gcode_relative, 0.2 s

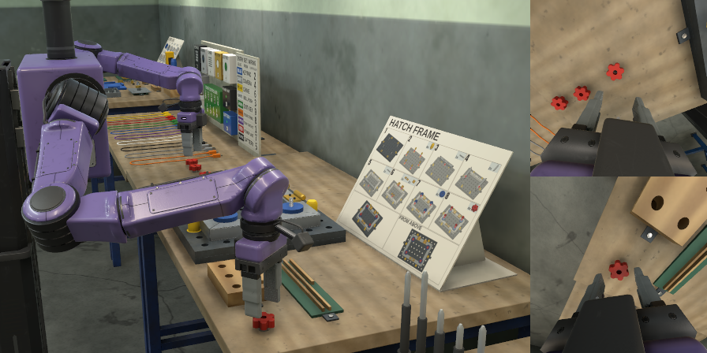R 341 -586 872, 0 0 -100, 73 68 0, 55. L 411 373 918, 1 -1 -100, -61 -79 0, 55. Base. Camera 50 -1551 1384, 28 92 -27, 95 -30 -1

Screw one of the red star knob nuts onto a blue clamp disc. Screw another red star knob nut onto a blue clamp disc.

T2 G91 G1 X8.5 Y55.3 Z-0.8 A-0.3 B0.3 C12.5 S53.3
